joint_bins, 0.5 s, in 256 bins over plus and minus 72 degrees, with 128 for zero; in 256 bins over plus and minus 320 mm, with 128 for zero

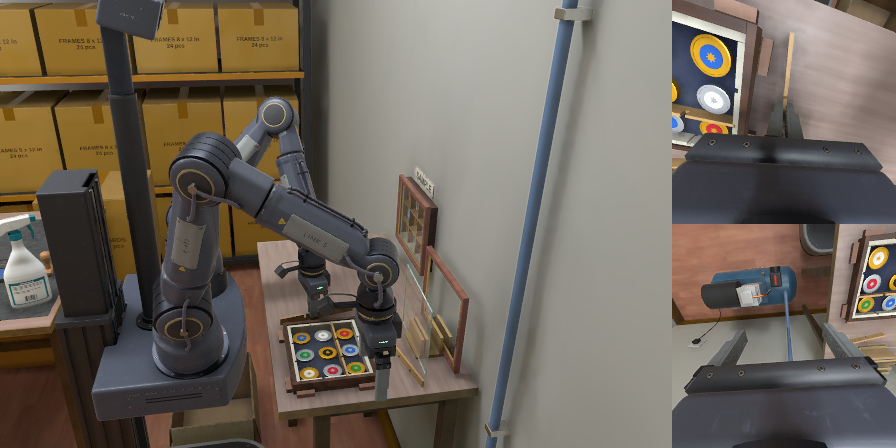R joints -3 13 -25 101 -15 61 -14, 399 -379 202, 0 0 -100, 0 100 0, 110. L joints -10 45 10 122 -55 33 80, 358 86 22, 0 0 -100, -18 98 0, 4. Torso joints 516. Base. Camera 179 -1153 876, 17 89 -43, 98 -18 1

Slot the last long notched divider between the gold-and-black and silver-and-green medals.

128 128 128 128 128 128 128 255 130 119 135 128 139 137 122 0 128 128 128 128
